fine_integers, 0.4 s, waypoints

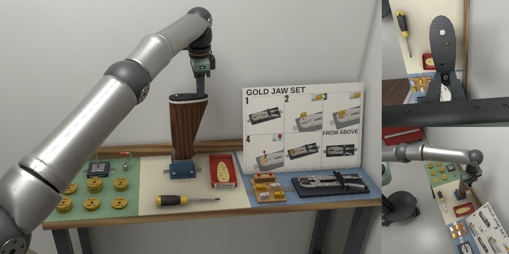R 635 -417 310, 4 -4 -100, 100 2 4, 15. Camera -435 -286 821, 86 -8 -51, -10 -100 -1
63483,-41652,30990,21629,21993,98,1499

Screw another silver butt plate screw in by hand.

63436,-41587,30988,9089,29502,-274,1499
